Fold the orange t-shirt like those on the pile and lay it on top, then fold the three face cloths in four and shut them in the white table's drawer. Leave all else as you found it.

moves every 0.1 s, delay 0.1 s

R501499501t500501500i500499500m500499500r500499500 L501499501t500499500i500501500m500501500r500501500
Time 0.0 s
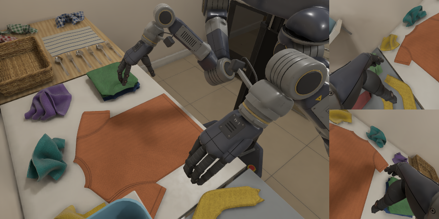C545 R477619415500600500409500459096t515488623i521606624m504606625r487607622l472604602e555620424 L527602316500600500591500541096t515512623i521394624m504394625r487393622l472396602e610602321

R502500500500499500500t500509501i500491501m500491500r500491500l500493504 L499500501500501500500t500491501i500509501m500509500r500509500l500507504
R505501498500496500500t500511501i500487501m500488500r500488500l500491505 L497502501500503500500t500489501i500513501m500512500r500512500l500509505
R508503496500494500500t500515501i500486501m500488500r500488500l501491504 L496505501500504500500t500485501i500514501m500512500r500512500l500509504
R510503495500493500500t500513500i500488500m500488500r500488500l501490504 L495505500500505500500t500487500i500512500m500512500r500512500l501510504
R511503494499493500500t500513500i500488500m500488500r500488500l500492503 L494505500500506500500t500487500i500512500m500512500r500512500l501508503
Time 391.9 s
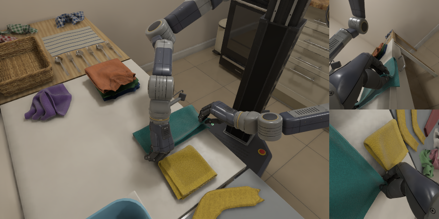C545 R492650354452587509553537424000t516542622i522558626m504553623r487557622l471560610e499592444 L541650389448582522549550429002t514460623i522444626m504443626r487442622l472441610e655612361

Ri499510500r500508499 L500499501t500514501i499489499m500491499l501493499
Rt499495500i500503499m500503500 Lt500505501i500496500m500496500r501498500
Ri500499500r500503500l501501500 Li500501500
Rt500502500 Lt500498500
R500498501i500499500m500499500 L501499501
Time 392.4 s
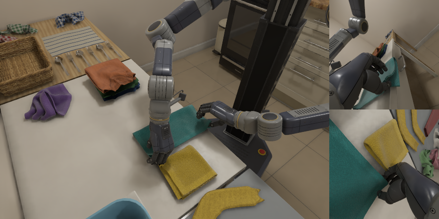C545 R492650353452587509553537424028t515525624i521568625m504568625r487568621l472570610e499592444 L541650389448582522549550429028t515475625i521432625m504432625r488433622l472430609e655612361

Lt500499500
hold
R501499501 L500499501
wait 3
R502495500t500492500i500508500m500508500r500508500l500508500 L504496500t500508500i500492500m500492500r500491500l500492500
R504492498t500484500i500516500m500516500r500513500l500516500 L507492500t500516500i500484500m500484500r500488500l501487501
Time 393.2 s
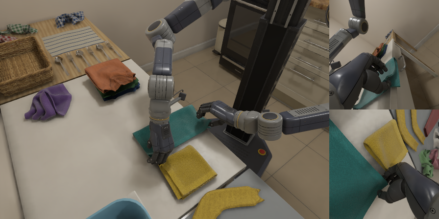C545 R492649354452587509553537424026t515526625i521567625m504567625r488568621l473570610e498591444 L541649389448582522549550429026t515474625i521433625m504432625r488433622l472430609e655612361

R506490498r500513500 L508491500r500487500
R506489499r500510500l500508499 L508490499r500490500e507494496
R507488499 L508489498l499496500e507494496
R508488499 L507489498e506495497
R508488501 L507489497e505495497
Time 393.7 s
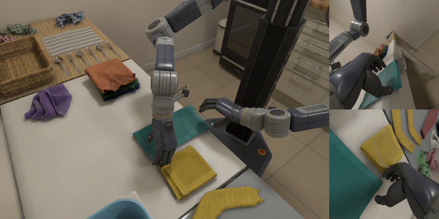C545 R494644352452587509553537424057t515511625i521583625m504583625r488583621l473585609e498590442 L545644388448582522549550429058t515489625i521417625m504417625r488417622l473416610e659610360

R507488503 L506489496500499500500e506495498
R507488504496503497500 L504488495501495501500e509497502
R508488506491507494500 L502488494503490501500e513500507
R508488510488509494500 L501488493504487501500e514501509
R509487512488509494500 L500488492504486501500e513500508
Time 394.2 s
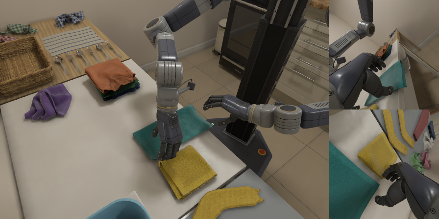C545 R499638353456590506550530419058t515510625i521583625m504583625r488584621l472586609e497590446 L548638385445581519554552434058t515490625i521417625m504416625r488416622l472414610e664608361

R510487513488508493500 L498488490503486502500e511499506
R510488513487508492500 L497489489503486502500
R511490514487509493500 L497490489504485501500
R511491515487509493500 L496491489504485501500
R511493515487509493500e512522529 L496493489504485501500
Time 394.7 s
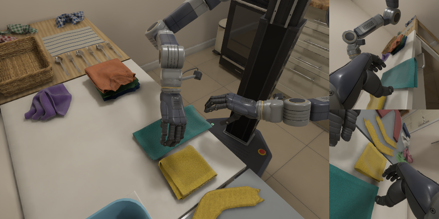C545 R504632359467594489538503407058t515510625i521583625m504583625r488584621l472586609e497601462 L546632379439579509568558455058t515490625i521417625m504416625r488416622l472414610e670607364

R511495514488509493500 L497495488504485501500
R511498513488509493500 L498497490503486501500
R511500512488508493500 L498499491503487502500e502499501
R510501512488508493500 L498499492504487502500e502524528
R510501513488508493500 L498500492504486501500e498539549
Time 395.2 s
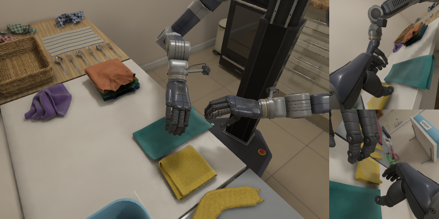C545 R511630366477593471520476405058t515510625i521583625m504583625r488584621l472586609e508615477 L544630372437577498576562479058t515490625i521417625m504416625r488416622l472414610e673603362

R510501513489508494500 L498501491503486501500e493537552
R510502512489508494500 L498502491503487501500e490531547
R510504511490508494500 L498503491503488500500e489523540
R508504509491507495500e545512514 L499502491503488500500e489517533
R507502508491506495500e525503518 L499503493503489501500e490513527
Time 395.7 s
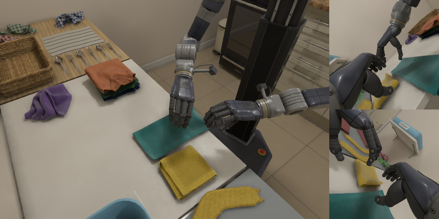C545 R516631371482587454501454411058t515510625i521583625m504583625r488584621l472586609e535628488 L543631366437577488577564503058t515490625i521417625m504416625r488416622l472414610e670621387

R507503509491506495500e509497523 L498504494502490501500e490511524
R507505510492506495500e501494525 L498504494502490500500e490508519
R507506509492506495500e500493523 L499504494502491500500e492506515
R507506508493505496500e502495518 L499504494502492501500e494504510
R507506507494504497500e504496514 L499504495502493501500e496502504
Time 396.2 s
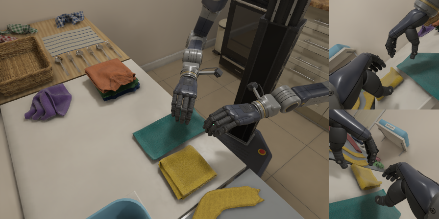C545 R520632375483580442486440421058t515510625i521583625m504583625r488584621l472586609e542627500 L542633362439577479574564521058t515490625i521417625m504416625r488416622l472414610e665626399

R506504504496503497500e504497509 L500503497501495500500e498501501
Re501499503
hold
hold
hold
